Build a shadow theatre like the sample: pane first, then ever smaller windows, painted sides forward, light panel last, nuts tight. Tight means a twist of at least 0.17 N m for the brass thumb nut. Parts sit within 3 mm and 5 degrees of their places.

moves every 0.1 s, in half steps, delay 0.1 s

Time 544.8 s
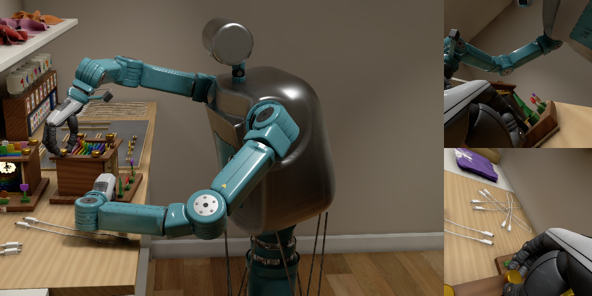C516 R393613636500600500411501454016t515532624i524563625m506564625e425573720 L426645630500564577500577436000t521456581i517449625m506456575e492632572

R499498498500614500500t502511497i499494499m500494498
R499500498500614500500t502510497i499495499
R502498499501612502500t502510497i499496499m500495498e558500385
R502498499501576502500t502508498i499497499m500496499
R502498499500532500500t502507498m500497499
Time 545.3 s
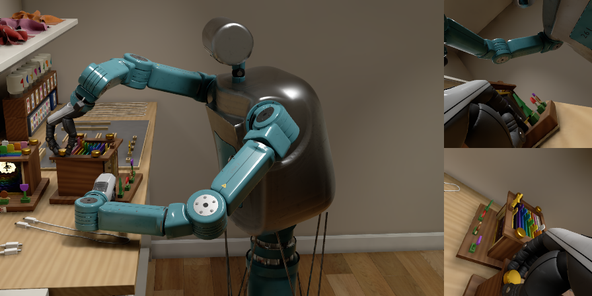C516 R393613636499600500411499546017t515531624i524563625m506564625e436571695 L426645630500563577500577437000t521456581i517449625m506456575e492632572

R503500501t502506498i499497499
hold
Rt501505499i499497499m500497499
R500500500502496499500t500502500i500498500m500499500
R500500500502490499500t500499500i500499500m500501500
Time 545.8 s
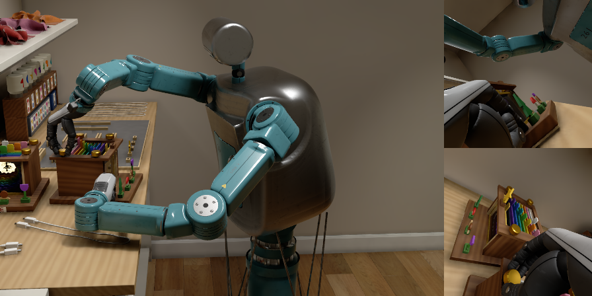C516 R393613636500600500411500546018t516531624i524564625m506564625e436571694 L426645630500564577500577436000t521456581i517449625m506456575e492632572

R500500500500458500500t500499500i500501500
R500500500499418498500t500498500i500502500m500502500
R498500501499394498500t500498500i500503500m500502500e450498604
R498502501499388498500t500498500
R498502501499388498500i500501500e466518592
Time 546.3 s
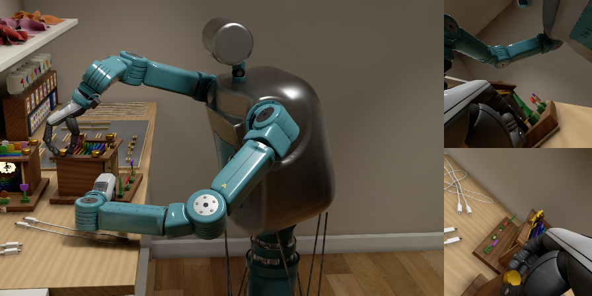C516 R393613636500600500403500476024t516528624i524567625m506567626e427571715 L426645630500564577500577436000t521456581i517449625m506456575e492632572

R498502501499390498500t500498500
R498500501500392500500 Li500500499
R498500501498396501500t499500500i500499500m500499500 Li500500499
R496500500497398499500
R496502500499400498500t500508498i499496499m500495498
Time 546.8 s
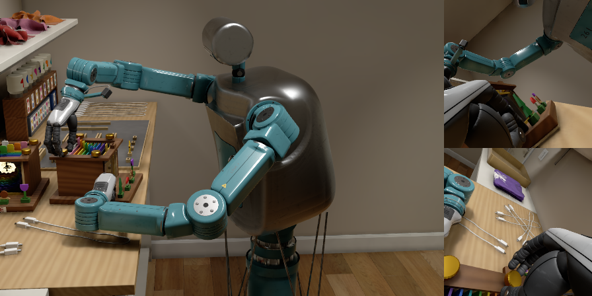C516 R393613636500600500465500406025t515527624i524567625m506567626e423581726 L426645630500564577500577436000t521456581i517450625m506456575e492632572

R497502499500436500500t500503500i500496500m500496500
R499502498501514502500t501508498i499495499m500496498e501492511
R500500500501576502500t501517495i499492498m499493497
R502500499500600500500t502522492i498491497m499491496
R501500497500604500500t502518494i499492497e512450494 Li500499499
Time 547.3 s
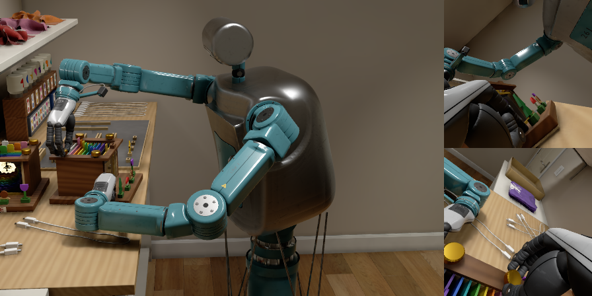C516 R393613636500600501441501419016t515532623i523562625m506564624e423579726 L426645630500564577500577436000t521456581i517450625m506456575e492632572

R501500497500608500500
R500498500500612500500t502516495
R500498500500614500500t502515495i499493498m500492497
R499500498500614500500t501511497i499495499m500494498e539480401
R501498497501614502500t500504499i500498499m500498499
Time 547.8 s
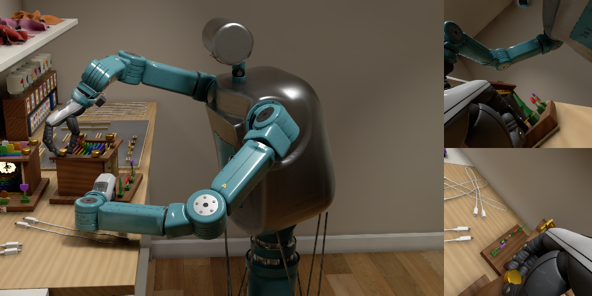C516 R393613636501600500400501498016t515532623i524562625m506564624e429570709 L426645630500563577500577437000t521456581i517449625m506456575e492632572

R502498499501598502500t500499500i500501500m500501500
R502500499500522500500i500501500m500501500
R500500500500438500500t500498500i500502500m500501500e470490565
R499500503500394500500 Li500500499
R501500502500386500500
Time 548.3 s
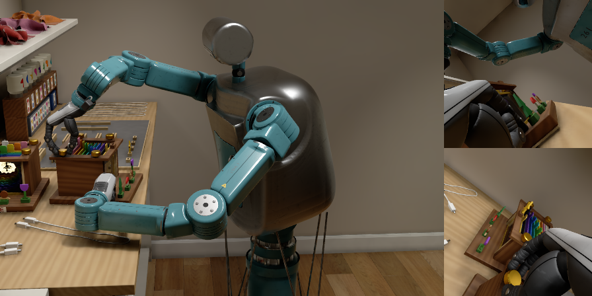C516 R393613636500600501400500496022t515529624i524565625m506566625e429569710 L426645630500564577500577436000t521456581i517450625m506456575e492632572

R500502500499384498500e463524595
R498502501499386498500
R498500501499390498500
R497500499499394498500t500500501i499500501
R497500499497398499500t500501500i499500500
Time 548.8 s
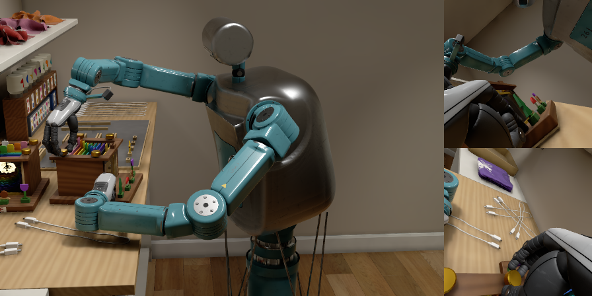C516 R393613636500600501451501413022t515529624i524566625m506566625e423578726 L426645630500564577500577436000t521456581i517450625m506456575e492632572

R497500499498400501500t501513497i499495499m500494498
R497502499498444501500t502523492i499489497m500489496e502512477
R499502498500522500500t502525491i499489497m500489496
R502500499501578502500t501523492
R500500500501598502500t501520493i498492497
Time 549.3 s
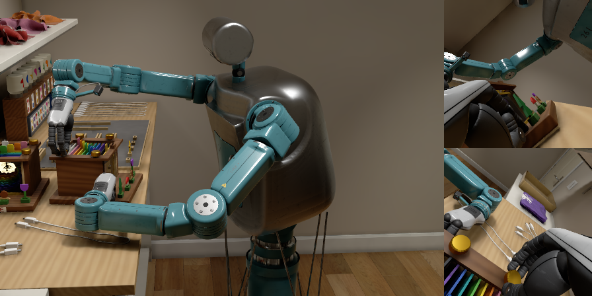C516 R393613636500600500457500410016t515532623i524562624m506564624e423580726 L426645630500564577500577436000t521456581i517450625m506456575e492632572

R499500498500602500500t502518494i498494498m500492497
R499500498500608500500t502515495i499495498m500493497e519450468 Li500499500
R500500500500612500500t502514496i499495499m500493498
R500500500500614500500t502512496i499495499m499494498
R499500498498614501500i499495499
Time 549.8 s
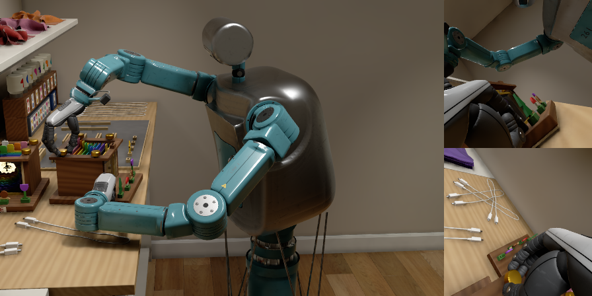C516 R393613636501600500403501477017t515532624i524563625m506565625e428569715 L426645630500563577500577437000t521456581i517449625m506456575e492632572

R499500498499614503500t501510497
R500500500501606502500i499495499m500494498
R503500501500568500500
hold
hold
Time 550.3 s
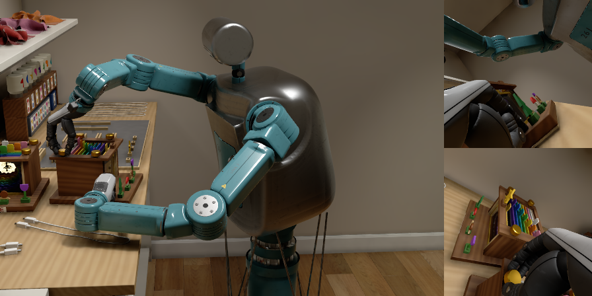C516 R393613636500600499412500548017t516532623i524564625m506565625e437571694 L426645630500563577500577437000t521456581i517449625m506456575e492632572

R500500500502498499500t501509498i499495498 Li499500499
hold
hold
R501500502500494500500t501506498i500497499m500496498
R502502504500484500500t500502500i500499500m500499500 Li500500499
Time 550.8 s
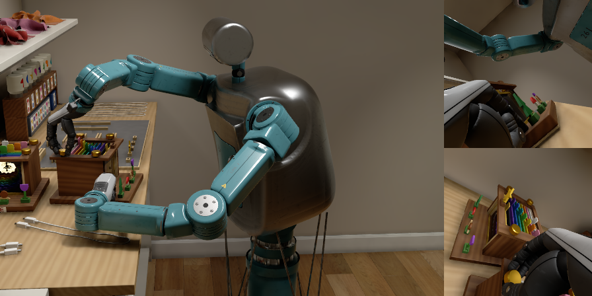C516 R393613636500600500411500546017t516532624i524564625m506565625e437571694 L426645630500564577500577436000t521456581i517449625m506456575e492632572

R499502503499450498500t500499500i500501500m500501500
R498500501499412498500t499499500m500502500 Li500500499
R499502503499392498500t499498500i500502500m500502500 Li500500499
R501502502500388500500m500502500 Li500500499
R500500500500386500500e468522591 Li500500499
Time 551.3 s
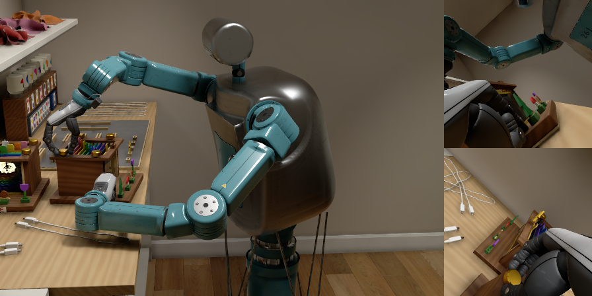C516 R393613637500600501404500473022t516529624i524566625m506567625e427572716 L426645630500564577500577436000t521456581i517449625m506456575e492632572

R498500501499388498500t500498500 Li500500499
R498500501499392498500t500497500i500501500 Li500500499
R496500500497396499500t499501500i500499500m500499500 Li500500499
R497500499497398499500t499503500i500496500m500496500 Li500500499
R496500500498400501500 Li500500499
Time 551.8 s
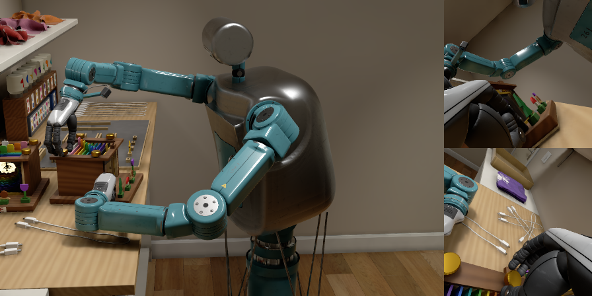C516 R393613637500600500469500405022t515529624i524566625m506567625e422582726 L426645630500564577500577436000t521456581i517449625m506456575e492632572

R497502499498450501500t500501500i499500500m501500500 Li500500499
R499502498500530500500t501506498i499499499m500499499e500484518 Li500500499
R500500500503584501500t501513496i499496498m500496498 Li500500499
R502500499501600502500t502516495i499493498m499494498 Li500500499
R503500496498604501500t502517494i499492497m500493497 Li500500499
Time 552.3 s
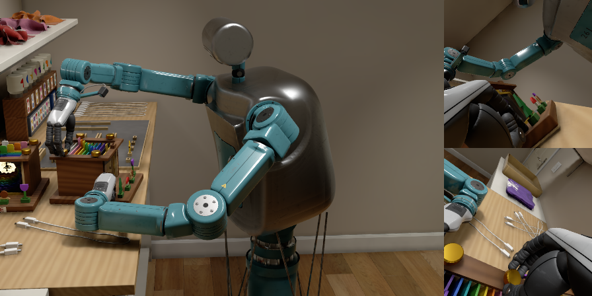C516 R393613637500600501439501421017t514532623i523564625m506564624e423578726 L426645630500564577500577436000t521456581i517450625m506456575e492632572

R501500497500610500500i499492498
R501498497500614500500t503517495i499491498m500493498e526458433
R501498497500614500500
R499498498501614502500t503511497i499494498m500495498
R499500498501614502500t501503499i500499499m500499499e551494389 Li500499499
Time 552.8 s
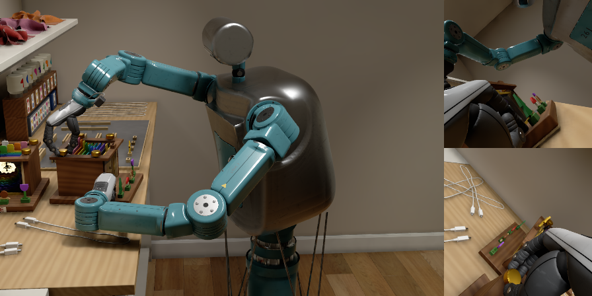C516 R393613636501600500400501502017t514532624i524564625m506564625e429570709 L426645630500564577500577436000t521456581i517450625m506456575e492632572

R501498497501588502500t500500499i500501500m500501500
R500498500501504502500t500499500i500502500m500502500
R499500503502426499500t500499500
R500500504502392499500e455498604 Li500500499
R500500500500386500500
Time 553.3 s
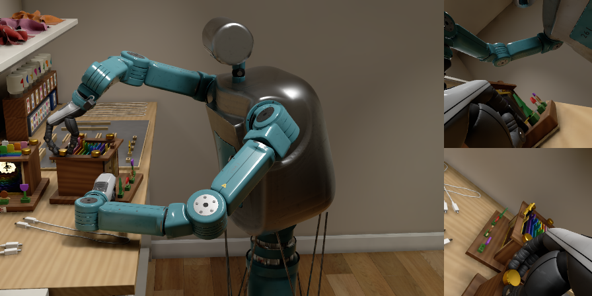C516 R393613637500600500400500492021t514530624i524566625m507566624e429570711 L426645630500564577500577436000t521456581i517450625m506456575e492632572

R502500499499386498500
R498502501499386498500m500499500
R498502501500390500500e482538543
R498500501500396500500t501501501i500502501m500502501
R497500499500396500500t502504499i500499500m500499500
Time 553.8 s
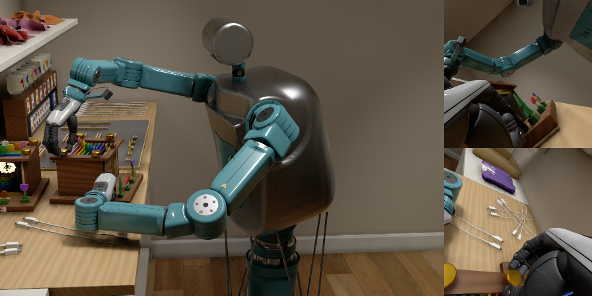C516 R393613637500600501463501407022t514530624i524567625m507567625e423579726 L426645630500564577500577436000t521456581i517450625m506456575e492632572

R497502499499402498500t503515496i499494499m499493498 Li499499500
R499502498498464501500t503525490i498488496m499488495
R501500497501544502500t502523491
R502498499501590502500m500491497e502458530
R502500499500604500500t502521493i499491498m500492497
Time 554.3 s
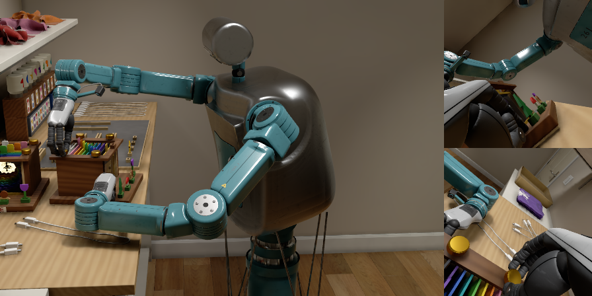C516 R393613637500600501460501409016t515533623i523564624m506564624e423580726 L426645630500564577500577436000t521456581i517450625m506456575e492632572

R500500500500606500500t502519493
R499500498500610500500t502518494i499491498m500492497
R499500498500612500500t502515495i499492498m500493497e528458432
R499500498500614500500t502514496i499493498m500494498
R499500498501614502500t502513496i499494498m500495498
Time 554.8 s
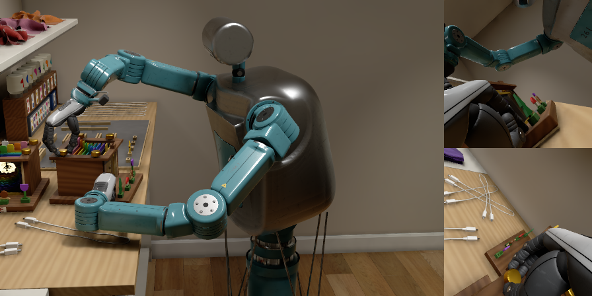C516 R393613636501600500400501496017t515533624i524564625m506564625e428569713 L426645630500564577500577436000t521456581i517450625m506456575e492632572

R499500498501614502500t502512496i499495498
R500500500501592502500t502511497i499495499
R501500502501548502500i499496499m500496499
R501500502500514500500t501512496i499494498m500495498
Ri499494498
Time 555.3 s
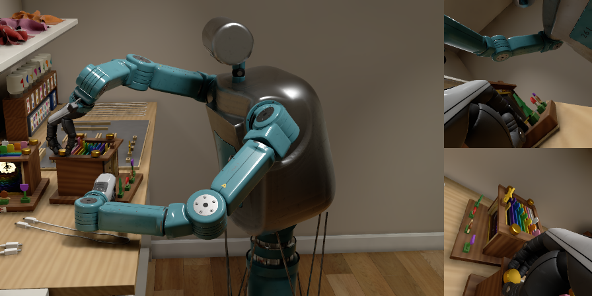C516 R393613636500600500412500547017t515533624i524565625m506565625e437571694 L426645630500564577500577436000t521456581i517449625m506456575e492632572

hold
Rt501507498i499496499m500497499
R500500500500494500500t500501500i500499500m500499500
R498500501500472500500t500499500i500501500m500501500e484486531
R498500501500432500500t500498500i500502500m500502500
R498500501500400500500t500498500i500502500m500502500e446508600
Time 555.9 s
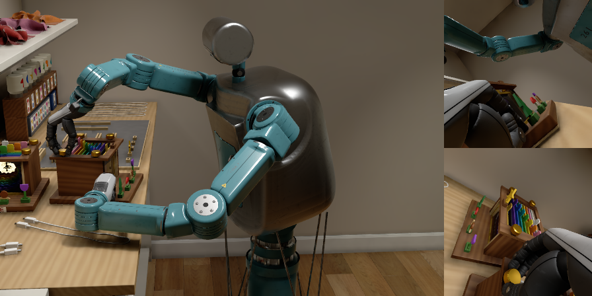C516 R393613636500600500403500525021t516531624i524566625m506566625e433569702 L426645630500563577500577437000t521456581i517449625m506456575e492632572

R498500501499390498500 Li500500499
R498500501499388498500i500499500
R500500500499388498500e470530583
R500500500497390499500
R497500499497394499500t500498500
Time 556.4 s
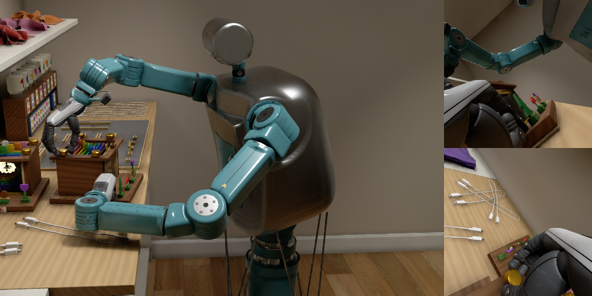C516 R393613637500600501421501438022t516530624i524566625m506567625e424576724 L426645630500564577500577436000t521456581i517449625m506456575e492632572

R496500500500398500500t500501500i500498500m500497500
R497502499500398500500t500503500i499499500m500498500
R499502498498412501500t501514497i499495499m500494498
R499502498498482501500t502523492i498491497m500491496e500500496
R499500498500556500500
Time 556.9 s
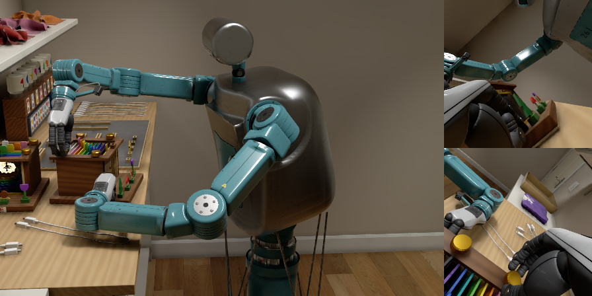C516 R393613637500600500492500400018t516531624i523563624m506564625e422584723 L426645630500564577500577436000t521456581i517449625m506456575e492632572

R500498500501594502500t501521493i499493498m499491497
R500498500501604502500t500519494
R500498500500608500500t500518494e514452475
R499498498500610500500t500516495i499494499m500491497
R499498498500612500500t500513495m500492497
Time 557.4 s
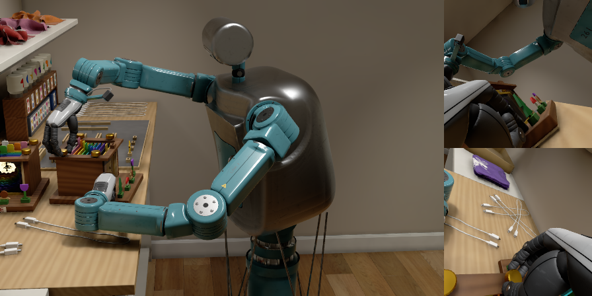C516 R393613637500600501413500450016t516533624i524563625m506565625e425573721 L426645630500564577500577436000t521456581i517449625m506456575e492632572

R499498498500614500500t500511497i499495499m500493498e536474412
R500500500500614500500t500506498i500498499m500497499
R500498500500614500500t500501500i500500499m499500500
R503500501500556500500t500499500i500501500m500501500
R503500501501466502500i500502500m500502500e484492535
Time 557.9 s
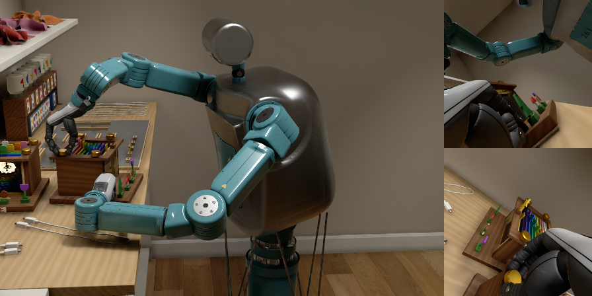C516 R393613636501600500407501537019t516531624i524564625m505566625e434571698 L426645630500563577500577437000t521456581i517449625m506456575e492632572

R499500503500406500500t500498500i500502500m500502500 Li500500499
R499500503500388500500 Li500500499
R500502500499384498500m500500499e461520599
R500502500499384498500m500498500
R498500501499388498500t500498500i500499500m500499500
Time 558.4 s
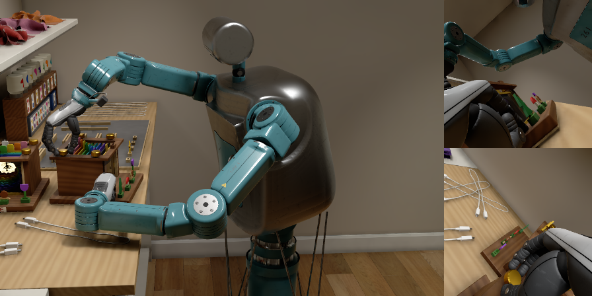C516 R393613637500600501411501454023t516530624i524567625m505568625e425574722 L426645630500563577500577437000t521456581i517449625m506456575e492632572

R498500501497392499500t499497500i500500501m501500500e484536535
R497500499497394499500t499501500i500497500m501497500
R497500499498396501500t499500500i500499500m501498500
R497502499498422501500t500508498i499498499m500497499
R499500498498498501500t501517495i499494498m500494497
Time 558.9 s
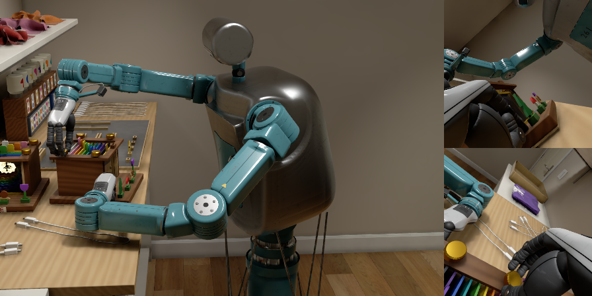C516 R393613637500600500487500401022t515528624i524565625m506565625e423583723 L426645630500564577500577436000t521456581i517449625m506456575e492632572

R500500500501568502500t502524492i498491497m499491496
R502498499501598502500t502523492i499491498e505456527
R501498497500602500500t502521493m499490497
R499498498500606500500t502519493
R499498498500612500500t501517494i499493498m500491497e524456445
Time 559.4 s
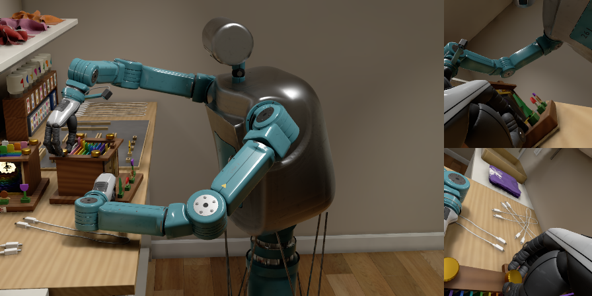C516 R393614637501600501423501436016t516533624i524562625m505564624e424574724 L426645630500564577500577436000t521456581i517450625m506456575e492632572

R500498500498614501500t501514495i499494498m500493497
R500498500498614501500t501512496i499495498
R500498500500614500500t501510497i499496499m500494498e545490391
R500498500502612499500t500510497
R502498499501576502500m500495498
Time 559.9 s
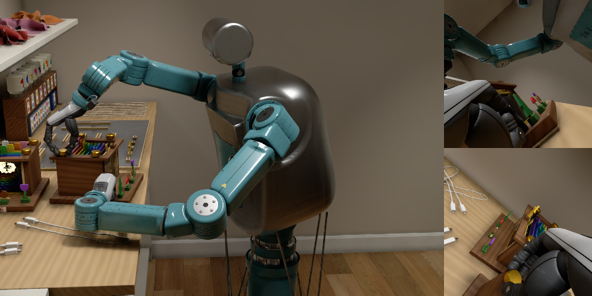C516 R393613636501600500403501525017t516532624i523563625m506564624e434570699 L426645630500563577500577437000t521456581i517449625m506456575e492632572

R503498501501530502500t500510497
Rt500509498 Li500500499
hold
Rt500507498i499496499m500495499
R500500500500496500500t500503499i500498499m500498499
R500500500499490498500t500500499i500501500m500501500
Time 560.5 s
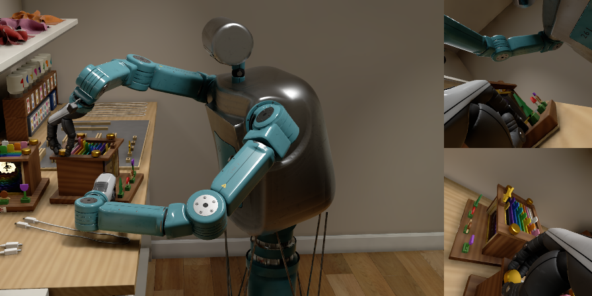C516 R393613636500600500412500547017t516532624i523564625m506565625e437571695 L426645630500564577500577437000t521456581i517449625m506456575e492632572

R500500500499456498500t500499500i500501500m500501500
R500500500500416500500t500498500i500502500m500502500e456484590
R499500503500394500500i500502500m500502500
R499502503499388498500
R498502501499386498500m500499500e463524591
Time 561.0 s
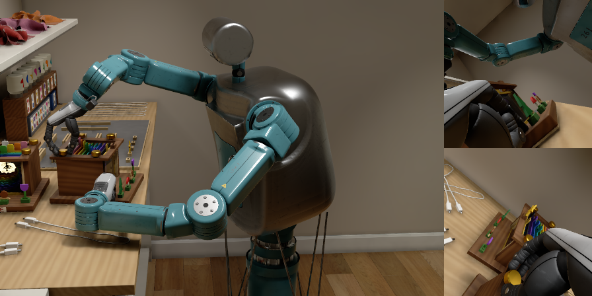C516 R393613637500600500403500477023t516529624i524567625m506568625e427570715 L426645630500564577500577436000t521456581i517449625m506456575e492632572

R500500500499388498500t500498500m500499500
R500500500499390498500
R497502499499394498500t499499500m501500500
R496502500497398499500i500498500m501501500
R496500500498400501500t500507498i500496499m500497499
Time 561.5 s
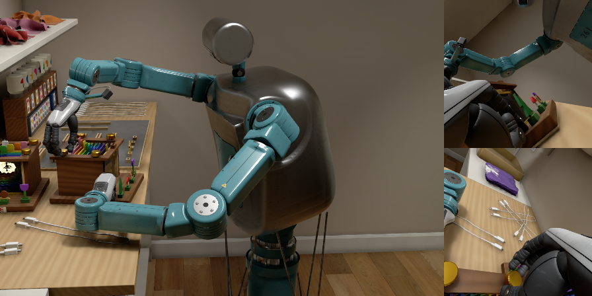C516 R393613637501600501457501410024t516528624i524567625m506567625e423581726 L426645630500564577500577436000t521456581i517449625m506456575e492632572

R497502499498436501500t499503500i500496500m500496500
R501502497500512500500t500508498i500497499m500496499e500488504
R502500499501572502500t501519494i499493498m500493497
R502500499501596502500t503525491i498490497m499491496
R501500497500602500500t503521492i499492497
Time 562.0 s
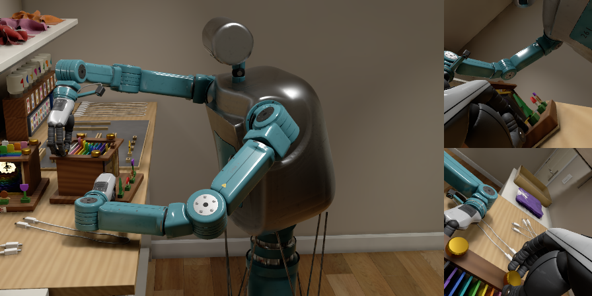C516 R393614637500600501451501413017t514532623i524563624m506564624e423578727 L426645630500564577500577436000t521456581i517450625m506456575e492632572

R501500497500608500500t503520493i499490497m499490496e518452469
R499500498500612500500t503519494i499491497
R497498499500614500500t503517495e531464421
R499498498501614502500t502513496i499494498m500493497
R499498498501614502500t501505498i500498499m500497499
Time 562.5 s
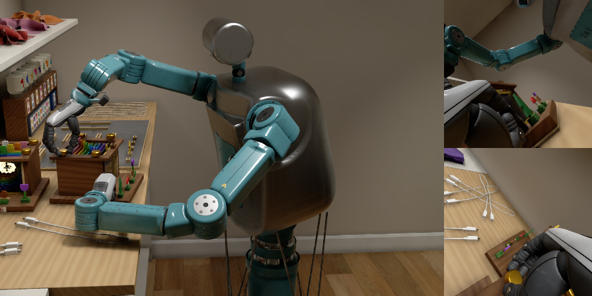C516 R393614636501600500401501485016t515532623i524562624m506564624e429569710 L426645630500563577500577437000t521456581i517449625m506456575e492632572

R500498500501604502500t500500499i500501500m500501500e547518395
R503500501500530500500t500499500i500501500m500501500
R501500502500444500500t500499500i500502500m500502500
R499500503500396500500 Li500500499
R500500500500386500500
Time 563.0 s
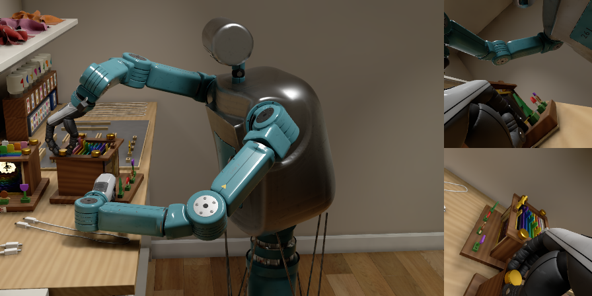C516 R393613637500600500400500509021t515530623i524565625m506567625e429571709 L426645630500564577500577436000t521456581i517450625m506456575e492632572

R500502500499386498500m500499500e466518596
R499502503499386498500i500499500
R498500501497388499500
R497500499497392499500t500498501i499502501m501501501
R497500499497396499500i499500501m501501500
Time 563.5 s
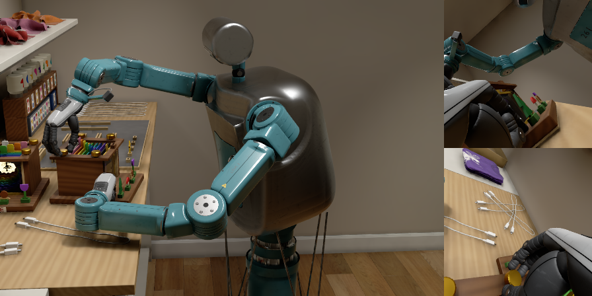C516 R393613637500600501442501419021t515529623i524564624m506566625e423579726 L426645630500564577500577436000t521456581i517450625m506456575e492632572

R497500499500398500500t501511497i499496499m500495498
R499502498498442501500t503524492i498489496m499488495
R499502498498522501500t503529489i498487496m499486495e499488516 Li500499500
R499500498501580502500t503526491i499490497m500491497
R502498499501600502500t502524491
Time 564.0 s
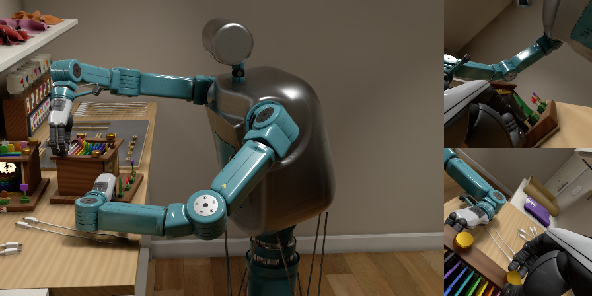C516 R393613637500600500464500407016t515532623i523563624m506563624e423581726 L426645630500564577500577436000t521456581i517450625m506456575e492632572

R501500497500604500500t502521492i499491497
R501500497500608500500t502518494i498492498m500492497
R501500497501612502500t502515495i498494498m500493497e525458440
R499500498501614502500t501513496m500494498
R499500498501614502500t501511496i499495498m500495498
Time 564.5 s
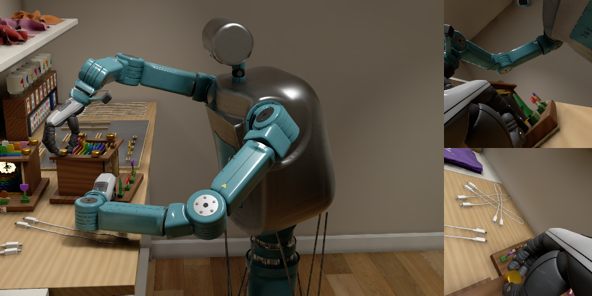C516 R393613636501600500402501479017t515532624i523563625m506564624e427570715 L426645630500564577500577436000t521456581i517450625m506456575e492632572

R500500500503614501500t501510497i499495499e551492389
R500500500503604501500
R503500501501564502500t502512497
R503500501i499494498
hold
